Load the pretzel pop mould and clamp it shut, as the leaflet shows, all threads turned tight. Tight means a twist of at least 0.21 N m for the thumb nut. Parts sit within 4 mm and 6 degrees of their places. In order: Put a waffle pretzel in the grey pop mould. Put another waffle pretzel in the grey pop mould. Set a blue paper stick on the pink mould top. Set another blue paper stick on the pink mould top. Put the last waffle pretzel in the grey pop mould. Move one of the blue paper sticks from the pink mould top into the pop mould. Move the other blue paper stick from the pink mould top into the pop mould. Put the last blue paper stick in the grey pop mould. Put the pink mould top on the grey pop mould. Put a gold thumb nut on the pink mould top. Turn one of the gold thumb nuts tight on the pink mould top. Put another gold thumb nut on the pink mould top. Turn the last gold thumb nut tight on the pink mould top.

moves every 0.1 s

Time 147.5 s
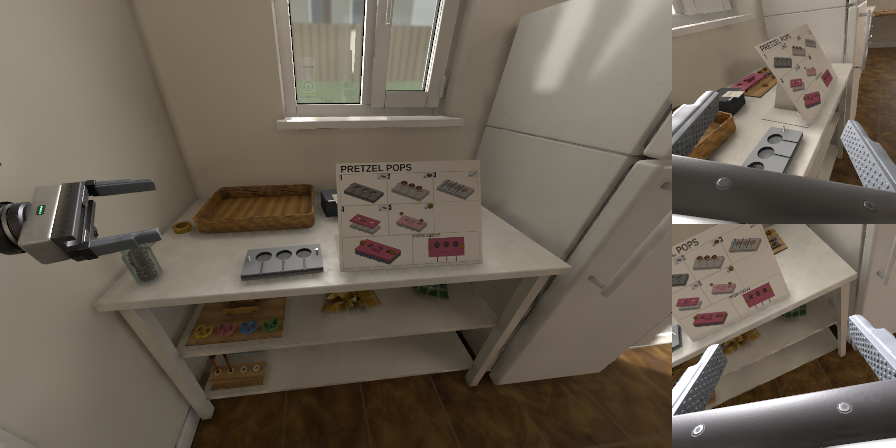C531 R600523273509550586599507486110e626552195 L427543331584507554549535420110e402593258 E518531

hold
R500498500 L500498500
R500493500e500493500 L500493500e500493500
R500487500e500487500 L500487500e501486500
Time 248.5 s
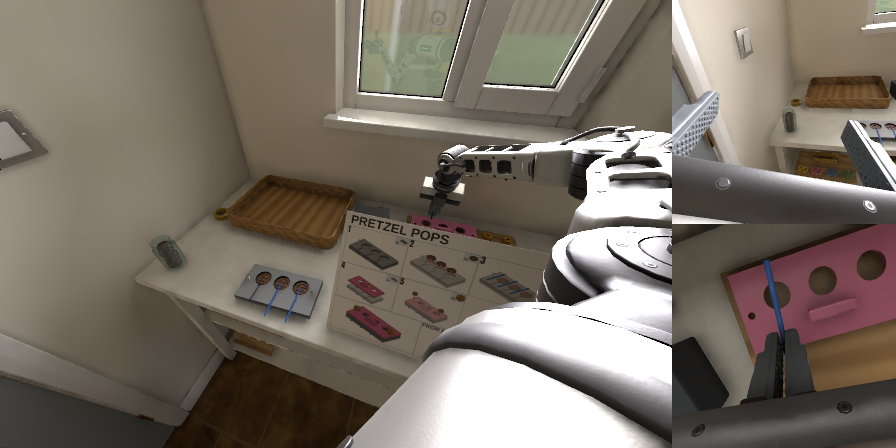C542 R577618393510597522592500461005e595537317 L372539227505507600593535493110e418588164 E464542

R446492508499503501500
R445492504499503501500
R445492501
R445491498499501500500e478498514
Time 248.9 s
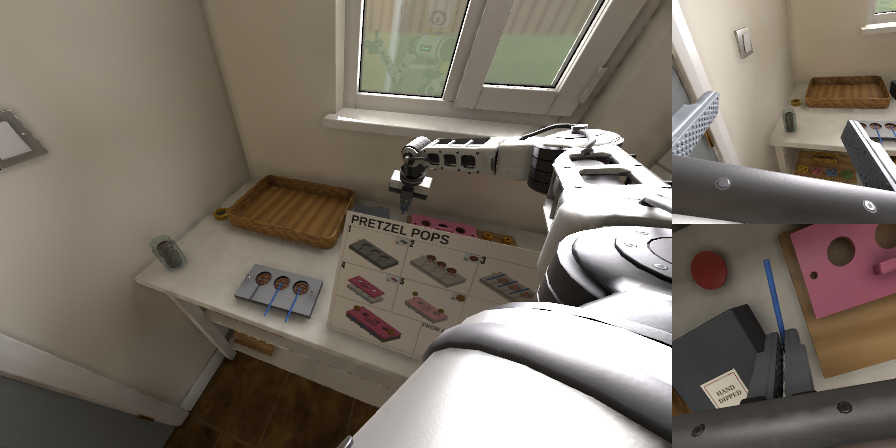C542 R554615394510597521591500457005e586539324 L372539227505507600593535493110e418588164 E464542

R446492494499500500500e477498514
R446492492e477498513
R447493489500498501500
R447493486
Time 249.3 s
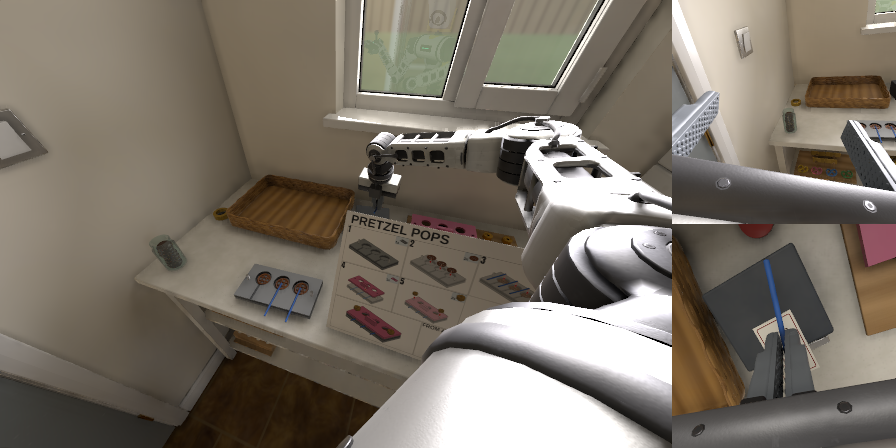C542 R531611390509597520591500459005e576538329 L372539227505507600593535493110e418588164 E464542

R447494483499498500500
R447495482500498500500
R448496480500498500500
R450497478500498500500
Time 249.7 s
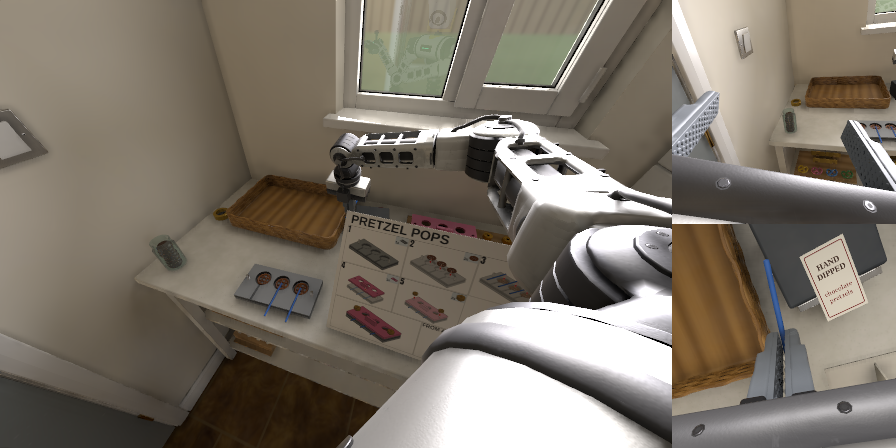C542 R508609382509598520592500461005e565539333 L372539227505507600593535493110e418588164 E464542

R451498476501497500500e471500507
R451499474501497500500e469500506
R452501472501497499500e466500505
R454503471501497499500
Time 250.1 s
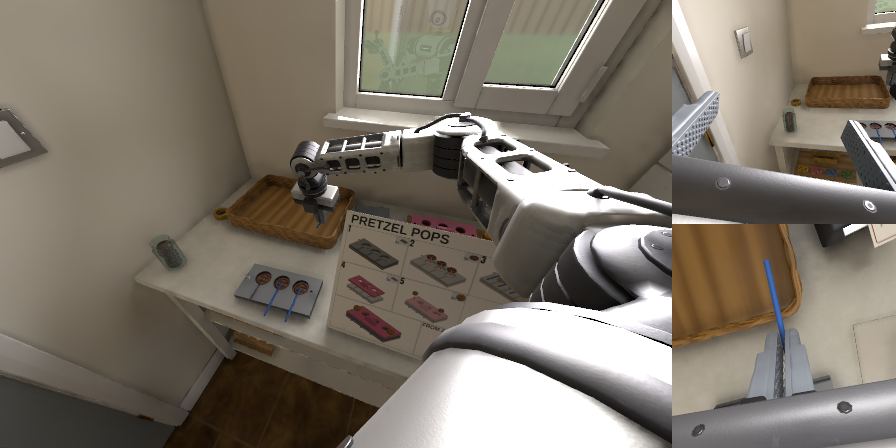C542 R488609370509597523594500465005e552539336 L372538227505507600593535493110e417588164 E464542

R455504469501497500500
R456507467501497500500
R457509466501497500500
R459511465501497500500
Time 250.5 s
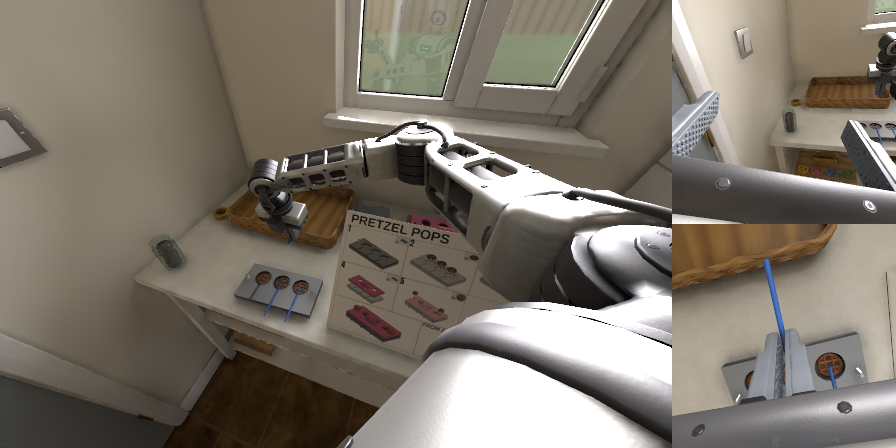C542 R469612356508597524595500469005e536541336 L372538227505507600593535493110e417588164 E464542

R461514464501498500500
R462516463501498500500
R464519463501498500500
R468521463500498500500
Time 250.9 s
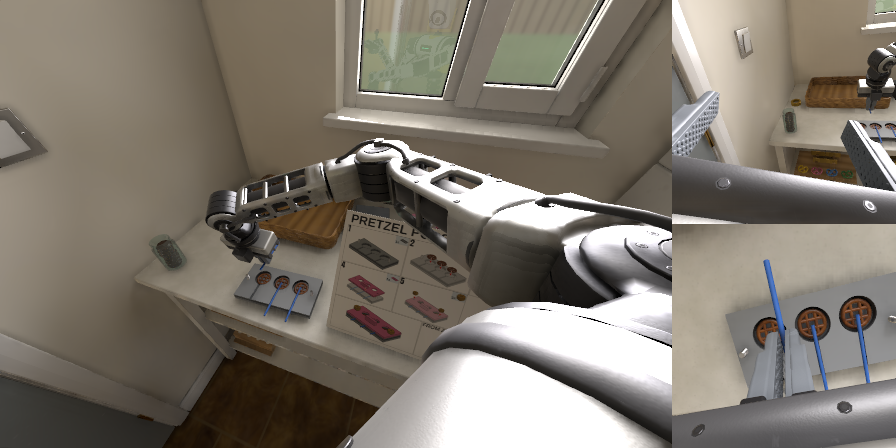C542 R453619340508596526596500472005e520546331 L372538227505507600593535493110e417588164 E464542

R472524464500498500500
R477524467
R484521474
R490516483e486506490
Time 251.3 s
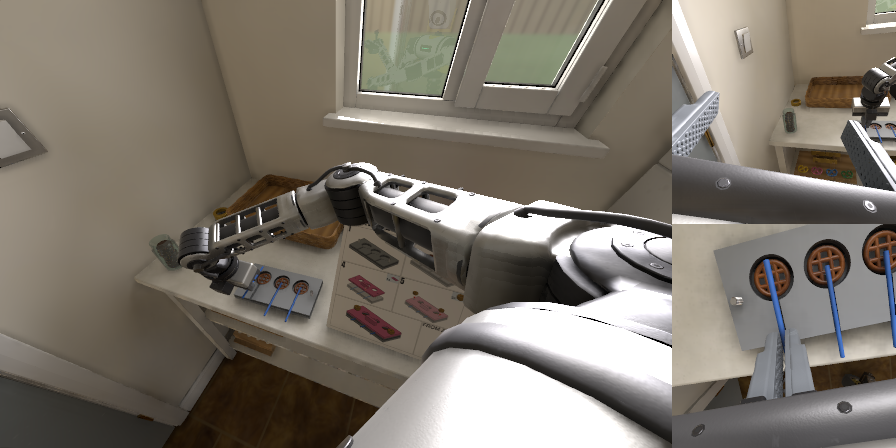C542 R445629327507596526596500473005e509553324 L372538227505507600593535493110e417588164 E464542

R495509492
hold
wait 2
R500500500
R500501500
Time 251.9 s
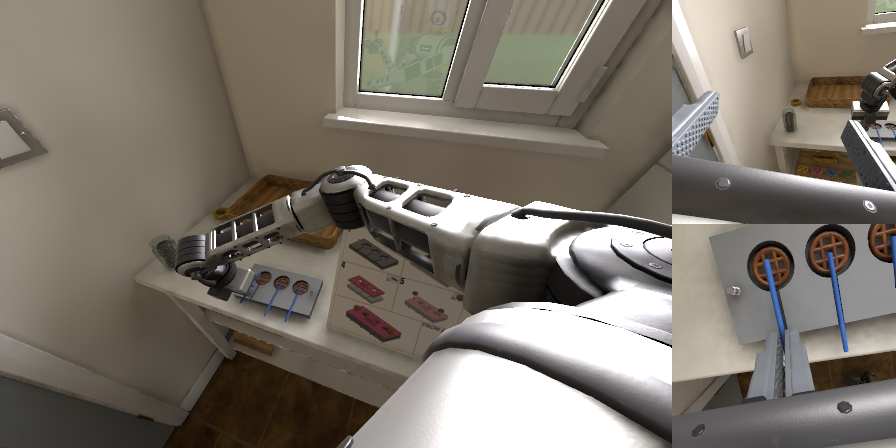C542 R444630326507596526596500473005e507554323 L372538227505507600593535493110e417588164 E464542

R500508500
R500514500500499500500
R500516500
R500513500
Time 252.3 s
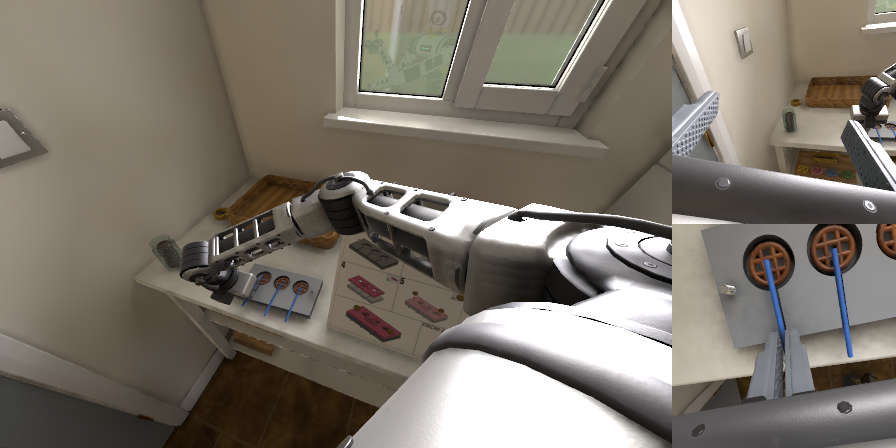C542 R444635326507596526597500474005e506556321 L372538227505507600593535493110e417588164 E464542

R500510500
R500507500
hold
R500501500
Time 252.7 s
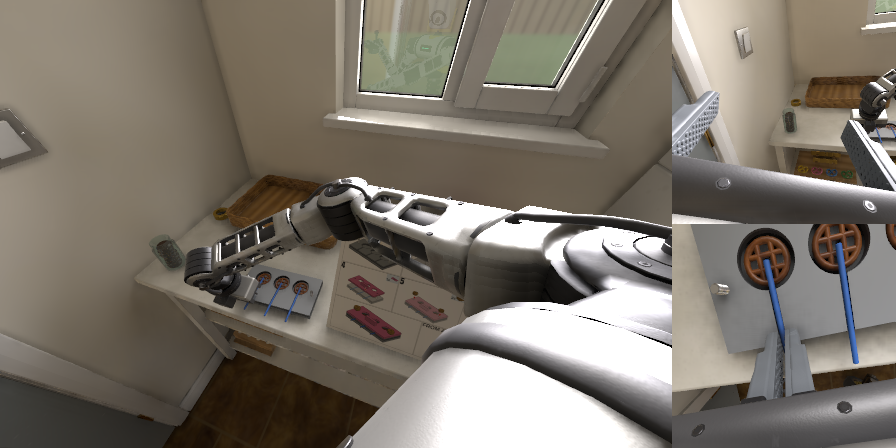C542 R444638326507596526597500474005e506558320 L372538227505507600593535493110e417588164 E464542

hold
hold
R500500500500500500517
hold
hold
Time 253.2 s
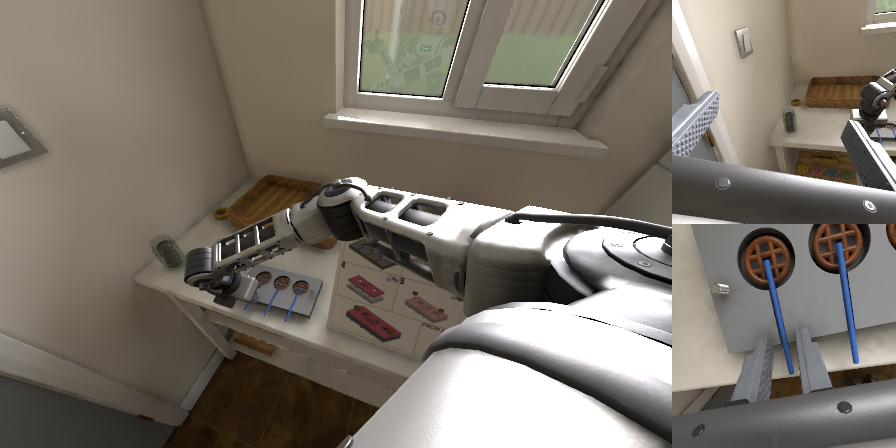C542 R444638326507596526597500474022e506558320 L372538227505507600593535493110e417588164 E464542

hold
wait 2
R500491500500500500540
R501480501500500500540
R507471510500500500540
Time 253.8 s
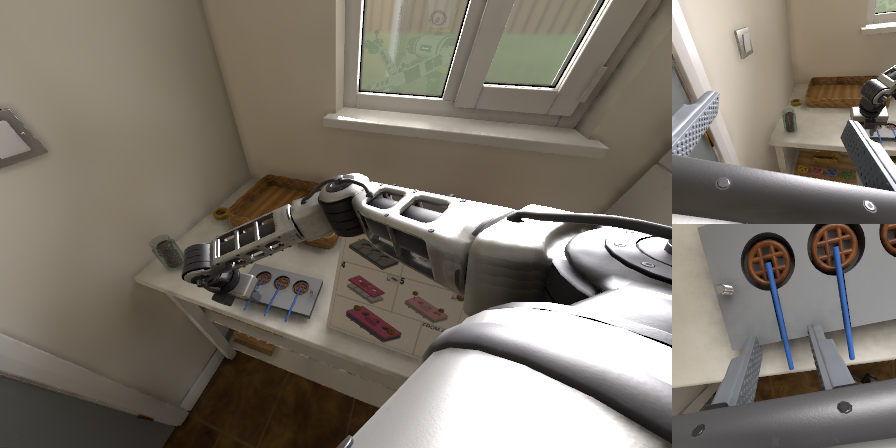C542 R444634326507596526597500474058e507556322 L372538227505507600593535493110e417588164 E464542

R515469520500500500514
R524471530
R530476536
R534481539
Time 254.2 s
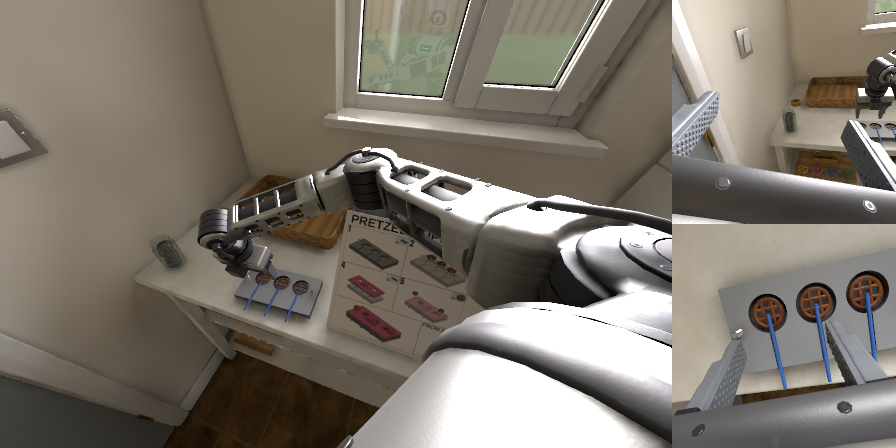C542 R453622338506596526597501474072e518548330 L372538227505507600593535493110e417588164 E464542

R535485539500501499500
R537486539501502499500
R538488538502501499500
R540489537503501499500
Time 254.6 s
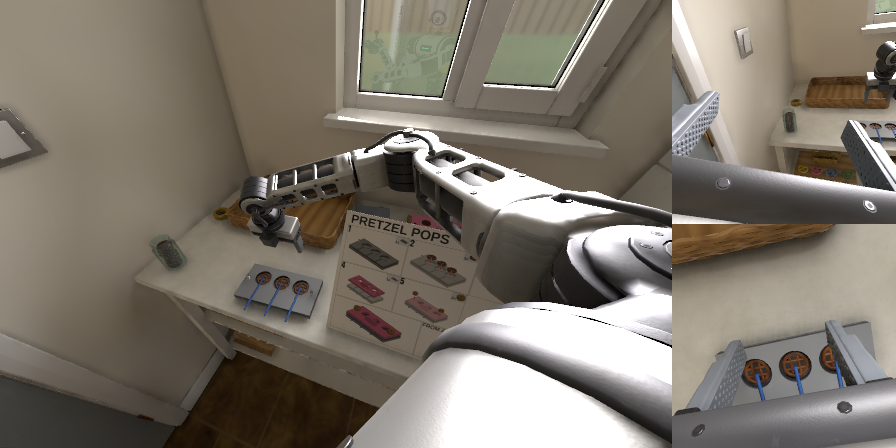C542 R469616355508596528596500473072e534544335 L372538227505507600593535493110e417588164 E464542

R541490536504501499500
R543491534505502498500e535490502
R545491532504502498500e535490500
R546493530504501498500e536491498
